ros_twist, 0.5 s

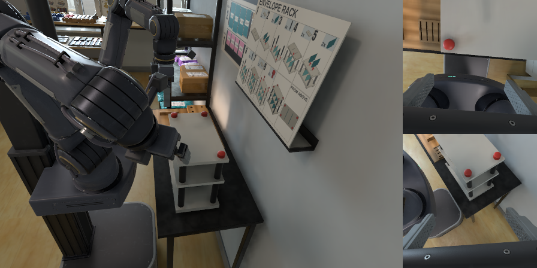R 262 -373 445, 27 52 -81, 89 -46 0, 110. L 298 -10 394, 0 0 -100, 2 -100 0, 110. Base. Camera 250 -751 772, 21 78 -59, 98 -19 9

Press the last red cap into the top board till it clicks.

right_twist: {linear: {x: 0.000, y: 0.000, z: 0.000}, angular: {x: 0.00, y: 0.00, z: 0.00}}
right_gripper: {position: 0.110}
left_twist: {linear: {x: -0.012, y: -0.015, z: 0.015}, angular: {x: 0.00, y: 0.00, z: 0.00}}
left_gripper: {position: 0.110}
cmd_vel: {linear: {x: 0.000, y: 0.000}, angular: {z: 0.000}}
